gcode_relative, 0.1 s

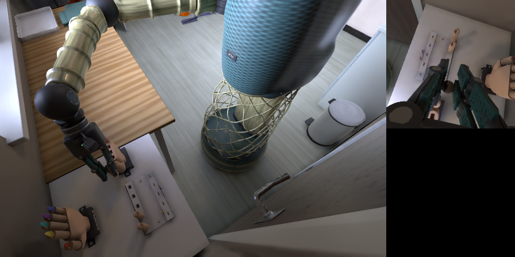R 808 177 228, 2 50 -87, 100 -3 1, 19. Base. Camera 672 472 759, -26 -45 -86, -85 53 -2

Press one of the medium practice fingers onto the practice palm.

G91 G1 X-1.4 Y-20.0 Z10.0 A0.0 B0.0 C0.0 S0.4
